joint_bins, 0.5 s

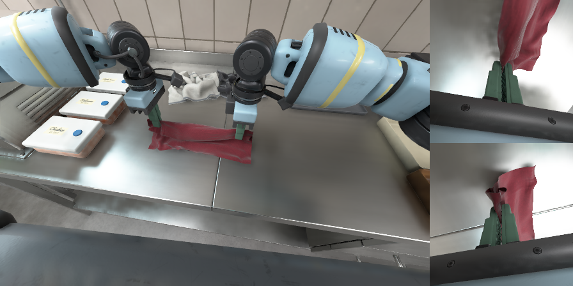R joints 122 18 -88 92 96 -93 -12, 496 -34 54, -5 2 -100, -100 7 5, 4. L joints 132 42 -103 99 -78 86 -39, 520 215 54, -5 0 -100, -100 8 5, 3. Torso joints 378. Base. Head 6 53. Camera 199 7 392, 60 6 -79, 10 -100 0

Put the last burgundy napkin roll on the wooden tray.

129 122 130 103 128 124 110 0 126 116 131 102 130 133 114 0 128 128 128 128 128 128
